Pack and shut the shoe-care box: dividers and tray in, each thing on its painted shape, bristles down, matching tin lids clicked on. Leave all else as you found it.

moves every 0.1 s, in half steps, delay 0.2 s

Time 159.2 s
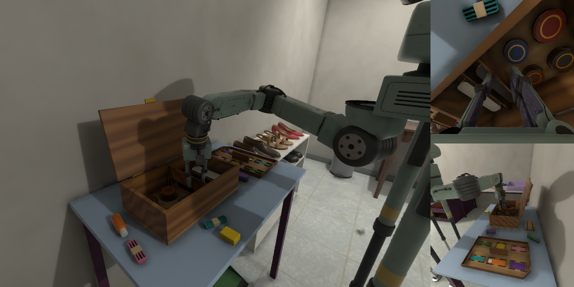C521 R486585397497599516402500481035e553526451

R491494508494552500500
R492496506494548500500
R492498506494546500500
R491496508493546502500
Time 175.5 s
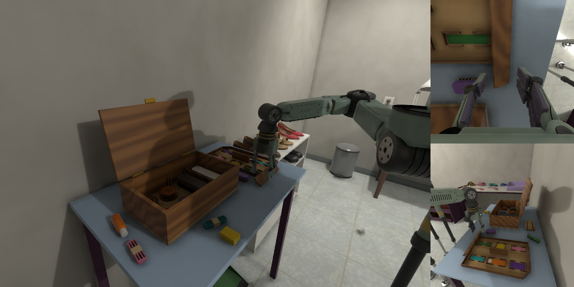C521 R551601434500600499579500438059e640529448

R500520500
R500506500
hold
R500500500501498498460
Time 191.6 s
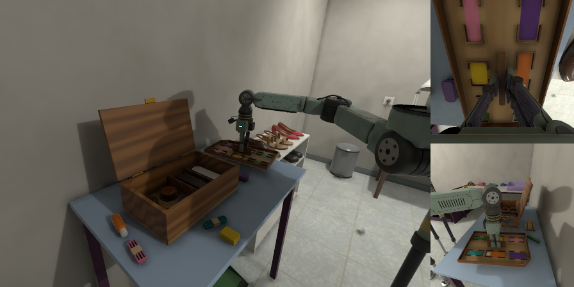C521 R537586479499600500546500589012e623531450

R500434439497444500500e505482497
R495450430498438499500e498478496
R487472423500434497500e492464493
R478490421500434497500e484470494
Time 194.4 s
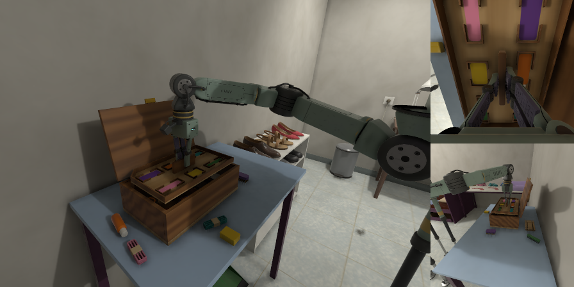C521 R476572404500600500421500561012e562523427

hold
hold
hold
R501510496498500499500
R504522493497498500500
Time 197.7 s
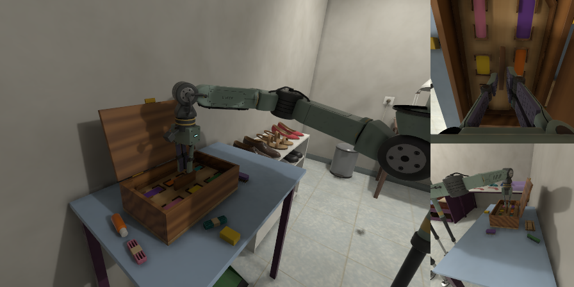C521 R479577408499600499416500555017e566526431

R545488610500454506500
R546494613499452504508
R547500614499452504500
R546502613498452506504
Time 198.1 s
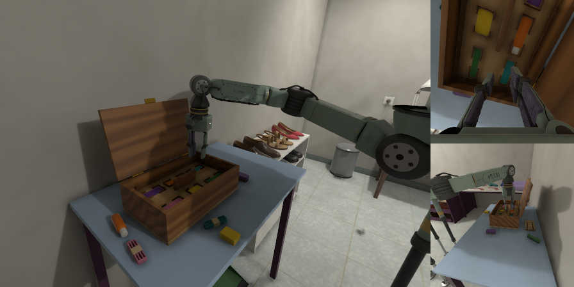C521 R488574431496600498403497524036e579526440

R542506605498456506500
R534510587499462504500
R527510567500470503500
R519508545502480501500
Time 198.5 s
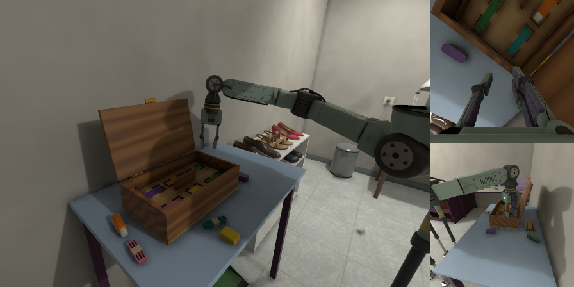C521 R497575453493600494401492492040e590529445

R510506522502490501500
R503502508
hold
hold
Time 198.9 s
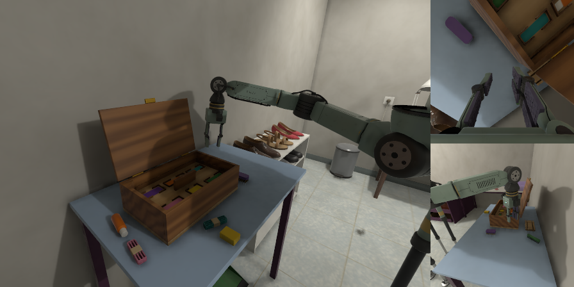C521 R500576459492600494402491482040e592530446

B502500500
B510500500
B525500500
B539500500
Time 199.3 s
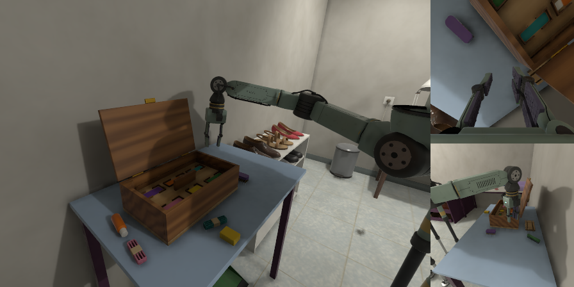C521 R499576460492600494402491482040e590530446

B548500501
B545501501
B536501500
B519500500
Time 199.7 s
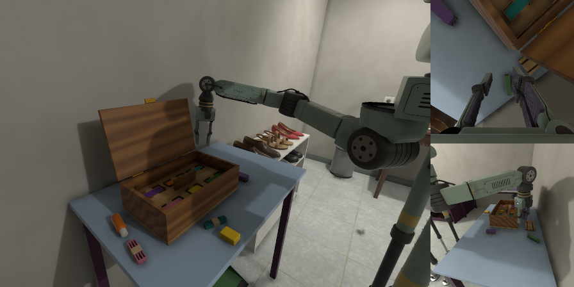C521 R484576472493600494402492482040e576530458

hold
hold
hold
hold
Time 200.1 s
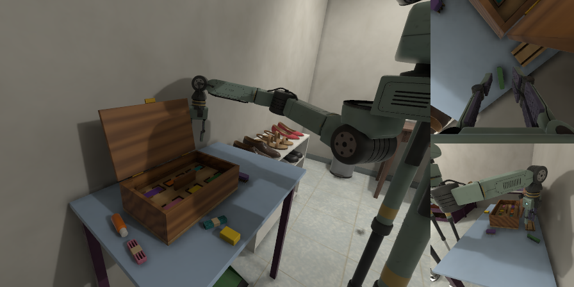C521 R480576475492600494402492482040e572530461

hold
hold
R497510516501494498500
R493524533504488495500
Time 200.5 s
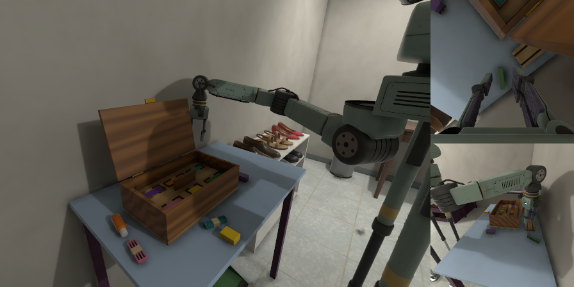C521 R480576475492600494402491482040e572530461

R486538544507486492500
R482544545508486491500
R483540538507490492500
R488530524505494497500
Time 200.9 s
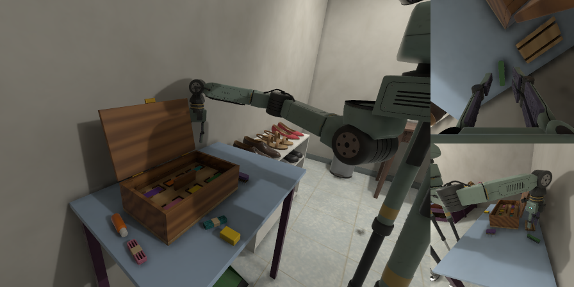C521 R477583483498600497404497473040e564533458

R494516513504496498500
R497506503
R500500500
hold
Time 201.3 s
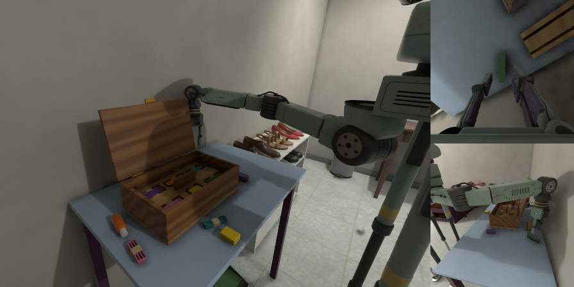C521 R476587487500600499405500469040e560534457

hold
hold
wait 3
R502522501
R502544501
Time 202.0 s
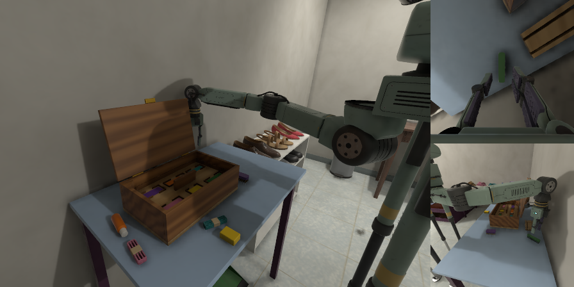C521 R476587487500600500405500469040e561534457

R502558501
R502560501
R502552501
R500538500
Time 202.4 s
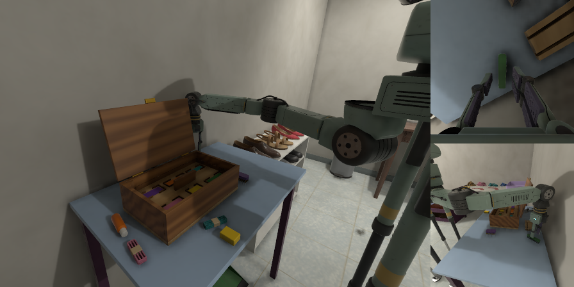C521 R476597487500600500405500469040e561538457

R500520500
hold
hold
R500498500502500501470
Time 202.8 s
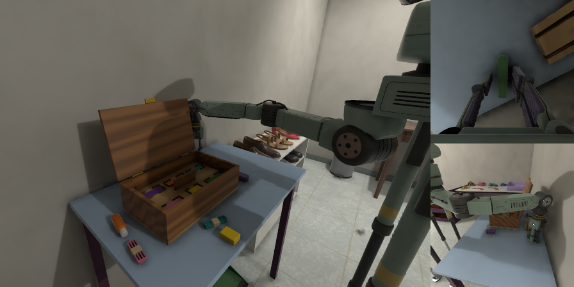C521 R476604487500600500405500469040e561542457

hold
R500500500
hold
hold
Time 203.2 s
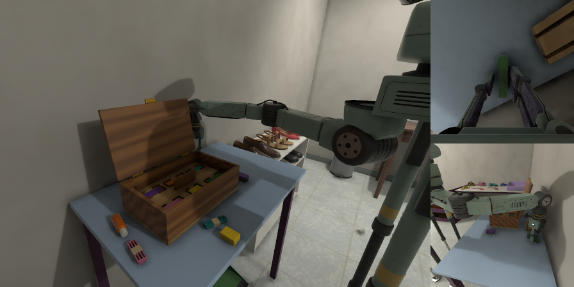C521 R476604487500600500405500469024e562542458

hold
hold
hold
hold
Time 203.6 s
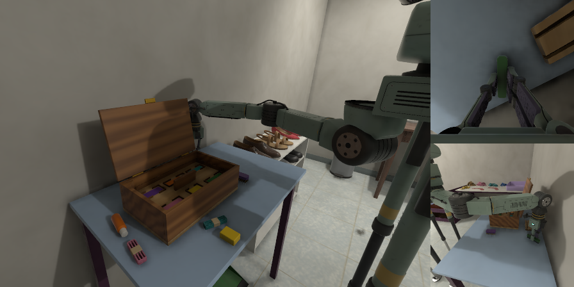C521 R476604487500600500405500469017e562542458

hold
R500480500
R501460498
R512448486498504499500
R523444473497512500500
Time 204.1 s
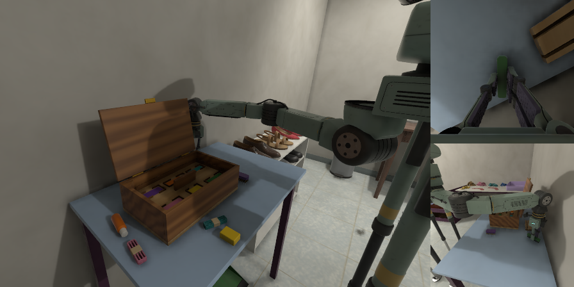C521 R476600487500600500405500469017e562540458

R536430455496522502500
R546418437494530500500
R549416421496534499500
R546426413496538499500
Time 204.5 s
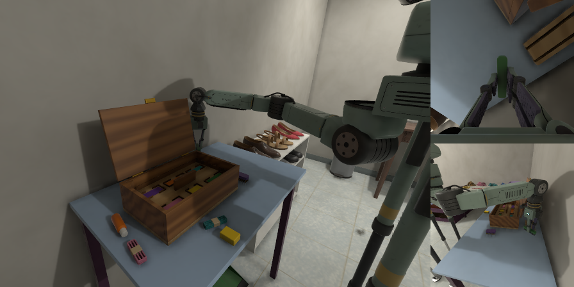C521 R484585477498600499401498484017e573532462

R537444398497540497500
R528464384497542497500
R519482374498542496500
R513492374500542497500
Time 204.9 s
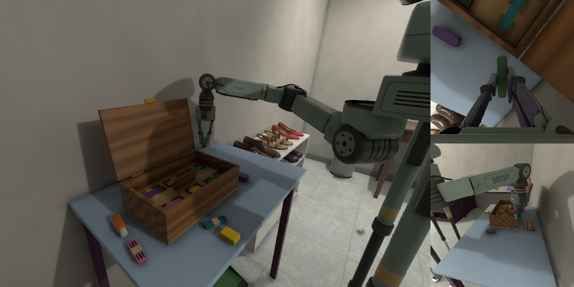C521 R492572455498600499401498514017e582525463

R511500373498542499500
R514506375498542499500
R521522392498538499500
R527538416498534499500e490508499
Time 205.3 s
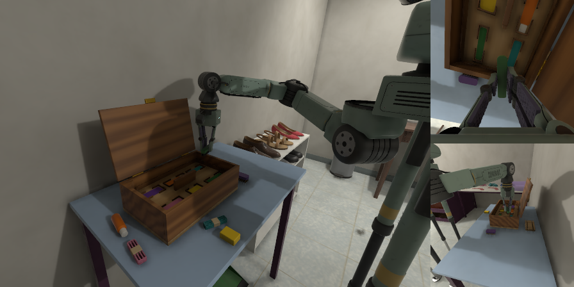C521 R495572428499600500410499544017e579520461

R530542447498526499500e502514504
R525536474498516499500
R515520492
R505508497500502500500
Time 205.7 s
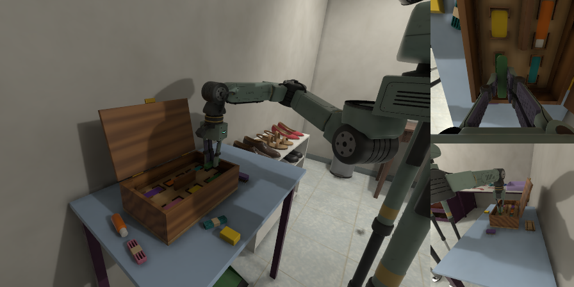C521 R501580416500600500420500560017e579521461

hold
hold
R500518503
R502536504498500499500
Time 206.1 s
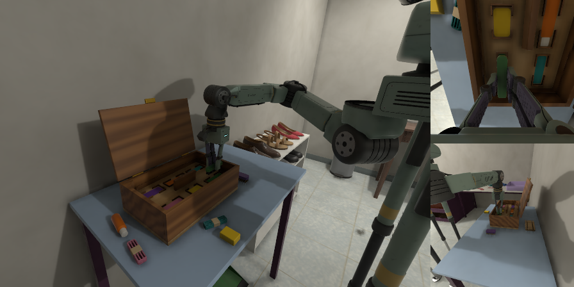C521 R502581415500600500421500561017e580522461

R502538501
R500530500
R500516500
hold
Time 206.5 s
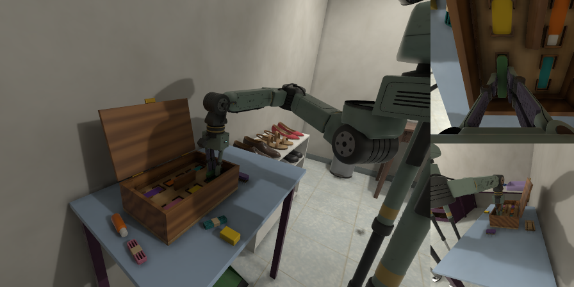C521 R502588416500600499421501561017e579525462

hold
hold
R500500500500500500510
R500500500500500500506
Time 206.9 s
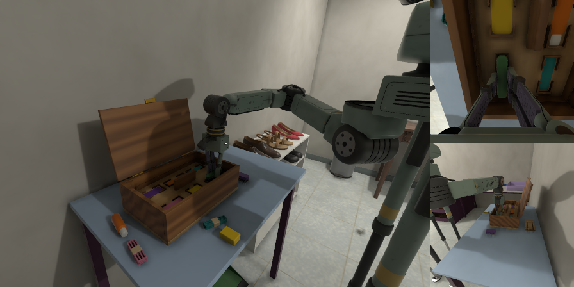C521 R502589416500600500421501561017e579526462

hold
hold
hold
hold
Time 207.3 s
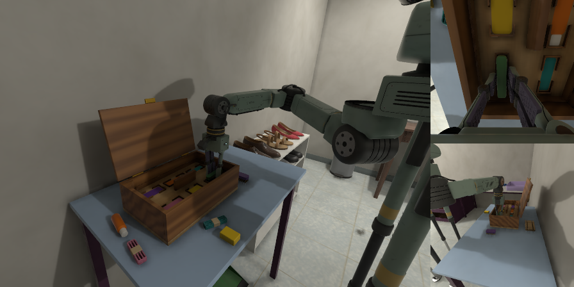C521 R502589416500600500421501561023e579526462

R500470500500500500510
R497442497500502500500
R483444483500512500500
R463462466499526502500
R439474445499542502500
